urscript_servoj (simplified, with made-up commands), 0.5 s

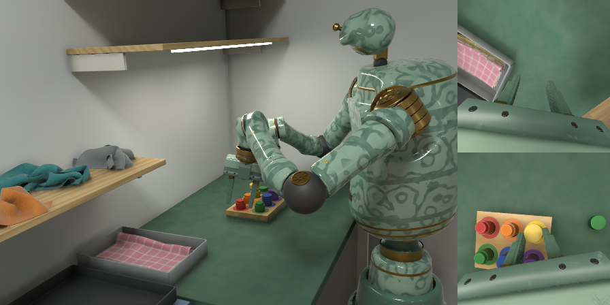R joints 32 36 -35 126 78 -131 98, 452 -213 84, 38 -1 -93, -6 -100 -1, 34. L joints 65 36 -57 117 110 -136 26, 470 164 151, 21 0 -98, -98 0 -21, 51. Torso joints 311. Base. Camera 331 1336 579, 13 -96 -24, -99 -12 -5
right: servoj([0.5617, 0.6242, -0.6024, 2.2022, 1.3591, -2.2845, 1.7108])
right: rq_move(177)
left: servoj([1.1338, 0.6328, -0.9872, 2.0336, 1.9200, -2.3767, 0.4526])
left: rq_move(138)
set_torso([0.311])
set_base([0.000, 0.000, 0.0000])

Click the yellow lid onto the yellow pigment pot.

right: servoj([0.5386, 0.6238, -0.6025, 2.1917, 1.3134, -2.2432, 1.6749])
right: rq_move(255)
